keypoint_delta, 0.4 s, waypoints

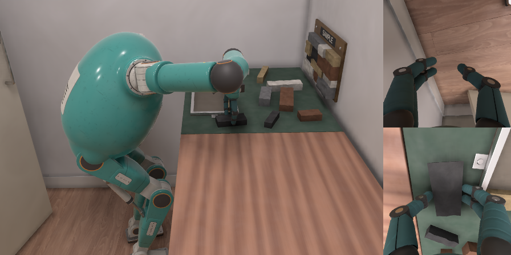R 132 656 1259, 0 100 0, -12 0 99, 55, tips 0 -36 146, 12 36 147, -12 36 147. L -503 1236 1741, -4 100 6, -27 5 -96, 40, tips 0 29 146, 12 -28 147, -12 -28 147. Base. Camera 1484, -2 49 87, 100 3 0

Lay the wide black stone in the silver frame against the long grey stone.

R500497500498500520502500480t500526492i500479495m500480495 L500500500499500496501500504t500500500i500500500m500500500 B500500500
